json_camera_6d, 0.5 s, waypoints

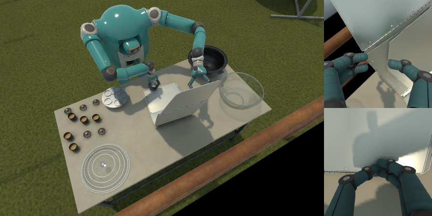R -58 -162 1463, 14 62 77, -92 36 -13, 0, tips 0 -6 142, 12 6 144, -12 3 142. L 224 -102 1046, 3 99 -14, -87 10 48, 36, tips 0 27 129, 12 -26 130, -12 -26 131. Base. Camera 1185, 0 -52 -85
{"right": {"position": [-0.058, -0.162, 1.463], "rotation": [0.360, 0.696, -0.621, -0.923, 0.364, -0.127], "gripper": 0.000, "thumb": [0.000, -0.006, 0.142], "index": [0.012, 0.006, 0.144], "middle": [-0.012, 0.003, 0.142]}, "left": {"position": [0.224, -0.102, 1.046], "rotation": [-0.484, -0.106, -0.869, -0.875, 0.095, 0.475], "gripper": 0.036, "thumb": [0.000, 0.027, 0.129], "index": [0.012, -0.026, 0.130], "middle": [-0.012, -0.026, 0.131]}, "base": [0.000, 0.000, 0.000]}

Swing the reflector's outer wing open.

{"right": {"position": [-0.064, -0.156, 1.472], "rotation": [0.363, 0.698, -0.617, -0.924, 0.356, -0.141], "gripper": 0.000, "thumb": [0.000, -0.006, 0.143], "index": [0.012, 0.006, 0.144], "middle": [-0.012, 0.008, 0.144]}, "left": {"position": [0.183, -0.070, 1.087], "rotation": [-0.464, -0.057, -0.884, -0.870, 0.216, 0.443], "gripper": 0.036, "thumb": [0.000, 0.027, 0.129], "index": [0.012, -0.027, 0.131], "middle": [-0.012, -0.027, 0.131]}, "base": [0.000, 0.000, 0.000]}
